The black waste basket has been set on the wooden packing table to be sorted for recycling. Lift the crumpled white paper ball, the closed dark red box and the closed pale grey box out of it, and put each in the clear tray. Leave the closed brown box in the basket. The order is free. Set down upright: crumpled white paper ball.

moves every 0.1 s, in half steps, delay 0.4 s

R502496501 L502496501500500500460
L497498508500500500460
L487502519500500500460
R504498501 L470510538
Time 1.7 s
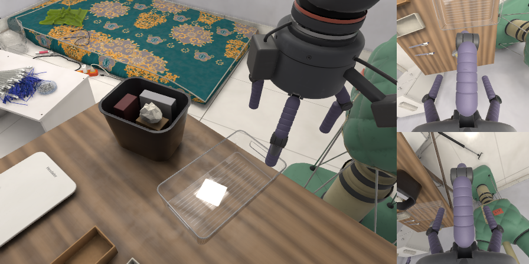C547 R534576448500600500543500590102e616483457 L533569312500600500543500590102e610466321

L451516557500500500466
L435522573
L428524583
L424526588
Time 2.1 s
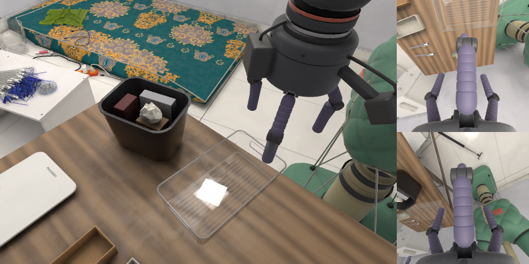C547 R534575448500600500543500590102e616484457 L532570314500600500543500590087e609466321

L421528591
L421530591
L421532591
L421534590
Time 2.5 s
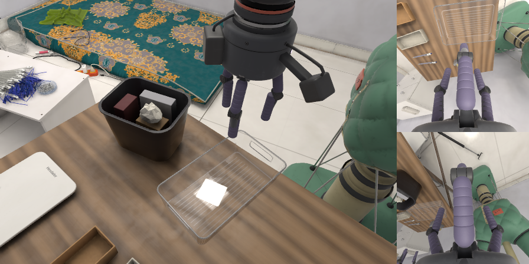C547 R534576448500600500543500590102e616483457 L520574326501600500543500590061e598470322

L421536590
L422540588
L424544586
L425552584
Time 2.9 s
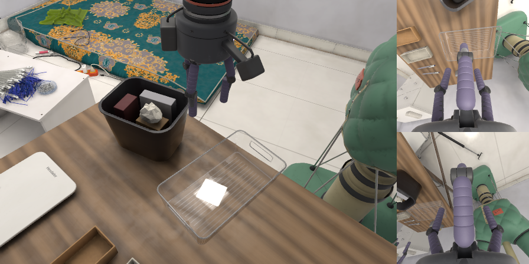C547 R534576448500600500543500590102e616483457 L505580342501600500543500590061e584477328

L428560581
L438566572
L449572557
L466566537
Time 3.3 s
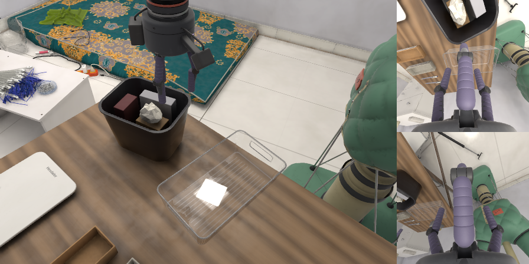C547 R534576448500600500543500590102e616483457 L491588358501600500543500590061e569487337

L482554521
L493534508
hold
hold
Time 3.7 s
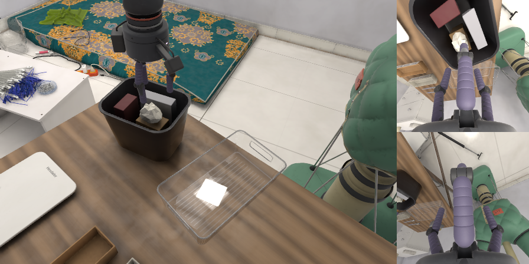C547 R534576448500600500543500590102e616483457 L480600370501600500543500590061e557501346

L502496501499500502500
hold
hold
L502506501
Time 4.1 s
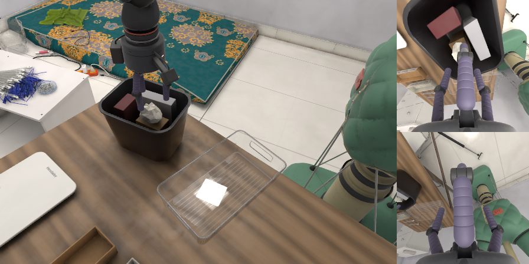C547 R534576448500600500543500590102e616483457 L479607372501600500543500590061e554507348

L501522503
L501540503
L499550502
L502550501
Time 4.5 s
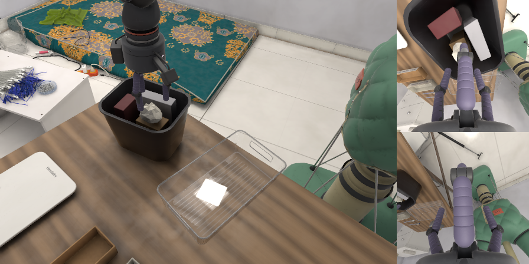C547 R534576448500600500543500590102e616483457 L478607372500600500543500590061e554506348

L503544499
L504530499
hold
L502502501
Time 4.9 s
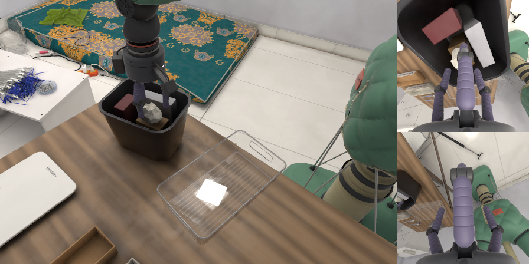C547 R534576448500600500543500590102e616483457 L478613373500600500543500590061e552510349

L502496501499500502476
hold
hold
hold
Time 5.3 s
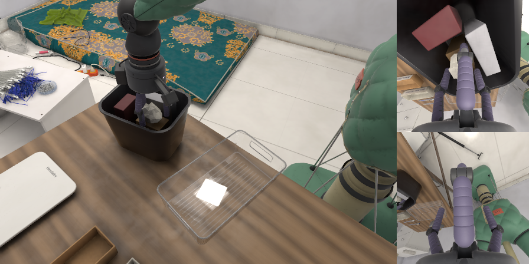C547 R534576448500600500543500590102e616483457 L478620372500600500543500590061e550514349

hold
hold
hold
hold
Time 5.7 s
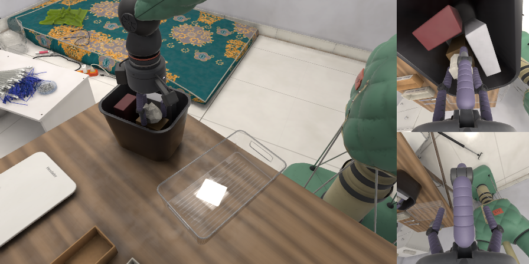C547 R534576448500600500543500590102e616483457 L478620372500600500543501590047e550514349

hold
L504498501500500500495
hold
hold
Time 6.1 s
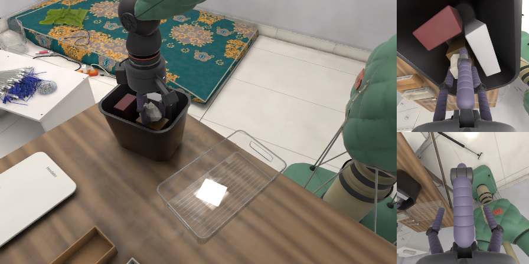C547 R534576448500600500543500590102e616483457 L478620372500600500543501590041e550514349

L506496502
hold
hold
hold
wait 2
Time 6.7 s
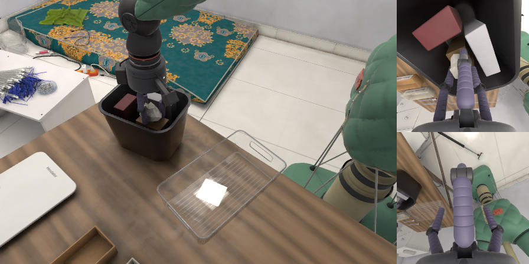C547 R534576448500600500543500590102e616483457 L478620372500600500543500590040e551513349

hold
L502484501
L504472501
L502450501
L504438499
L512436496
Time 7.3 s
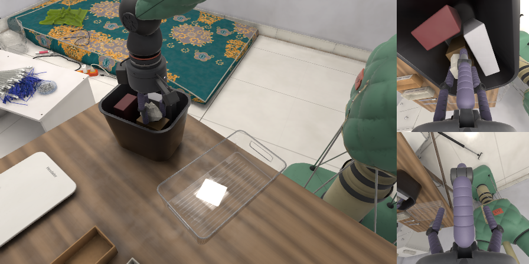C547 R534576448500600500543500590102e616483457 L479620373500600500543500590039e551513349

L521446494
L528464493501500498500
L527478490
L519490494
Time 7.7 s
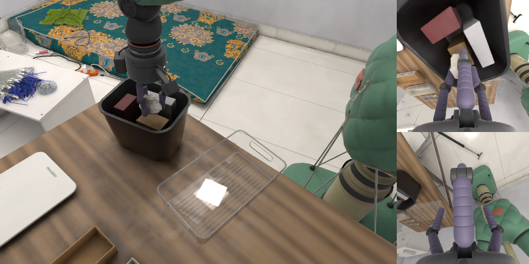C547 R534576448500600500543500590102e616483457 L479612372499600500543501590039e552509349

hold
hold
hold
hold
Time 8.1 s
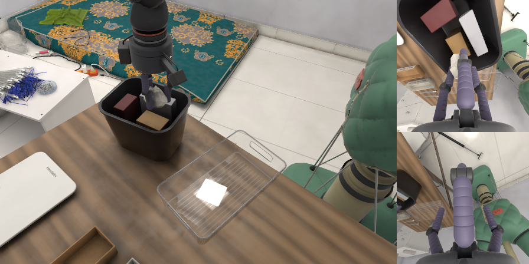C547 R534576448500600500543500590102e616483457 L483606371500600500543500590039e556503347

hold
hold
L503494499
hold
hold
L502496501
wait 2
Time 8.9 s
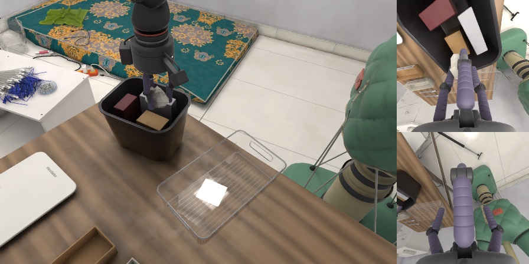C547 R534576448500600500543500590102e616483457 L483606371500600500543500590039e556502346

L518496496
L536496487
L566494474
L588494464
L606496455
L617500453500500500500
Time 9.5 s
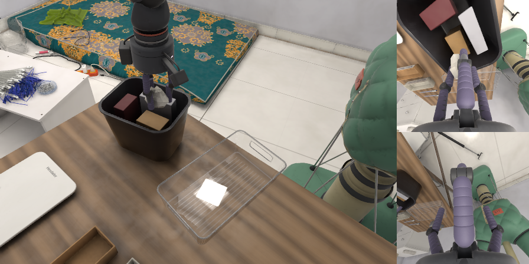C547 R534576448500600500543500590102e616483457 L484606370500600500543500590039e557502346

L620508450
L622518452
L617534453
L610550457
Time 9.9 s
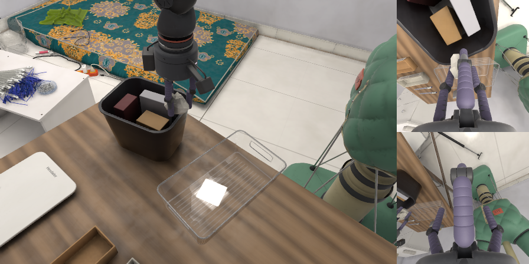C547 R534576448500600500543500590102e616483457 L497606364500600500543500590039e564493340

L598570461
L583588467
L561604476e463552485
L541610484e451566490
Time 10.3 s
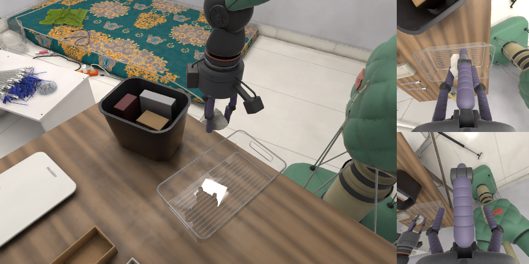C547 R534576448500600500543500590102e616483457 L518609356499600500543500590039e575485333

L523602493
L513584498
L506560500
L504542499499500502525
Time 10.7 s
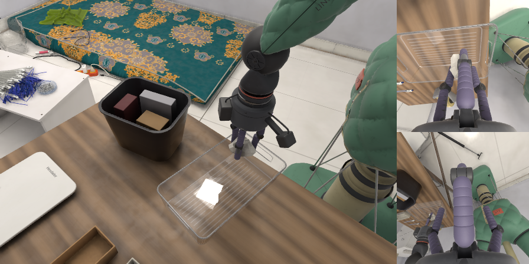C547 R534576448500600500543500590102e616483457 L533625349500600500543500590039e575489329

L502522501
hold
L500498500
hold
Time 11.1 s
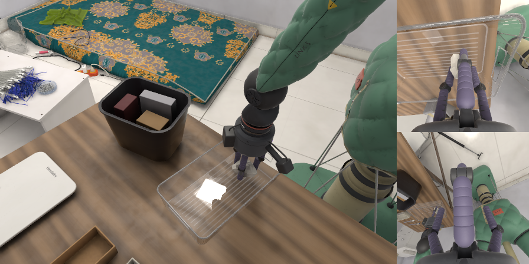C547 R534576448500600500543500590102e616483457 L536641348500600500543500590039e568501328

hold
hold
hold
L502480501
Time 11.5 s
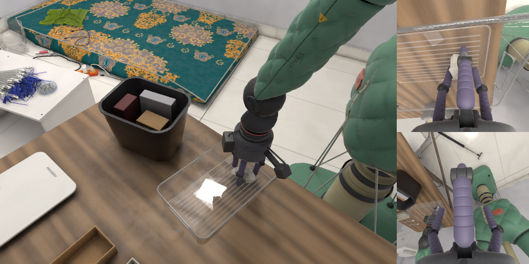C547 R534576448500600500543500590102e616483457 L536645348500600500543500590056e567504328

L502462501500500500488
L502432501
L499410504
L485392514
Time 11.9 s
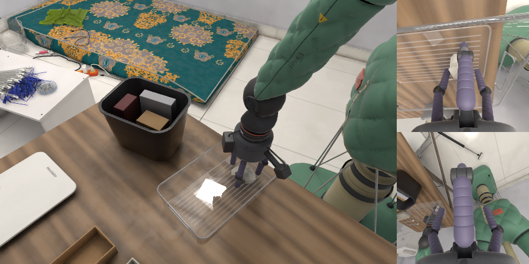C547 R534576448500600500543500590102e616483457 L536645348500600500543500590064e567504328

L468388525
L449396538501498498500
L433408549
L419424559
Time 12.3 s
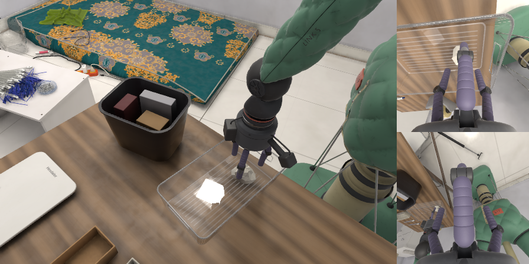C547 R534576448500600500543500590102e616483457 L535633348499600500543500590062e571496328

L411436565500498500500
L406446565500496500500
L404454567
L403460569500496500500
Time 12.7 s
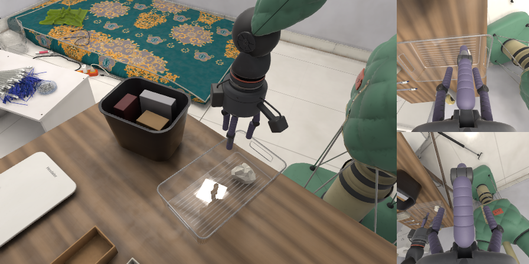C547 R534576448500600500543500590102e616483457 L526615355500600500542500591052e576486331

L402466572
L400474572
L400486570501498503500
L411504563
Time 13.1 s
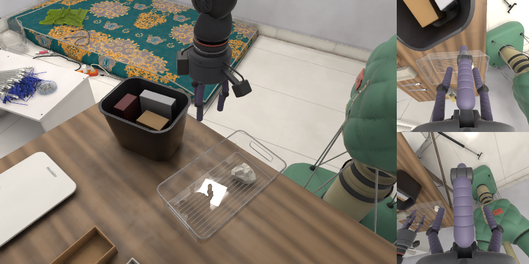C547 R534576448500600500543500590102e616483457 L508606367500600500540500591052e571487338

L428522552
L454532535499498502500
L477534518
L494520506
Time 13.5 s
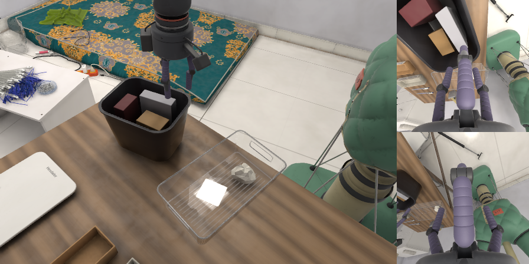C547 R534576448500600500543500590102e616483457 L490603379500600500539500592052e561496348

L500508500
hold
hold
hold
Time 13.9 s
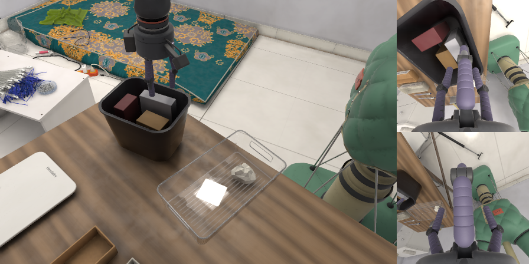C547 R534576448500600500543500590102e616483457 L482608385500600500538500592052e554506355

L502510501
L504522501
L504536501501502498500
L504540501
L502538501
